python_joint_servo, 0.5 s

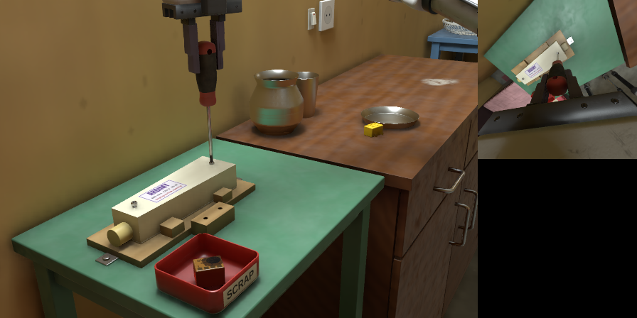R joints 29 107 -75 87 -74 105 -95, 745 151 1009, 0 0 -100, -38 -92 0, 31. Torso joints 536. Base. Camera 243 770 1179, 54 -75 -39, -82 -57 -3
arm.servo_j([0.511, 1.861, -1.310, 1.521, -1.283, 1.837, -1.664])
arm.gripper.move(0.031)
torso.move(0.536)
base.move(0.000, 0.000, 0.000)

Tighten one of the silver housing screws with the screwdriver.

arm.servo_j([0.522, 1.952, -1.417, 1.502, -1.193, 1.742, -0.522])
arm.gripper.move(0.021)
